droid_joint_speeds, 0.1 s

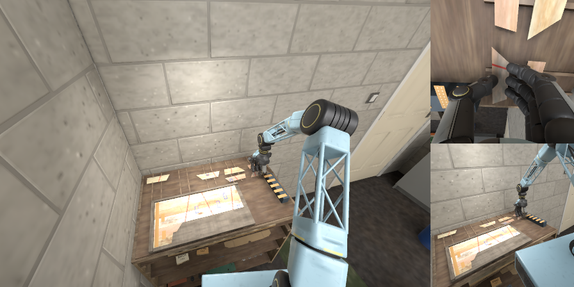R joints 26 53 22 90 -26 42 -5, 786 -149 42, 0 0 -100, 98 22 0, 14, tips 0 -21 176, 30 17 178, 0 17 178, -30 17 178. Torso joints 572. Base. Camera 26 199 886, 79 -4 -61, -5 -100 0

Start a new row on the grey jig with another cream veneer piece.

[0.01, -0.02, 0.01, 0.01, 0.01, 0.01, -0.01, 1.00, 0.000, 0.000, 0.000, 0.000, 0.000, 0.000, 0.000, 0.000, 0.000, 0.000, 0.001, -0.011, 0.000, 0.000, 0.000, 0.00]
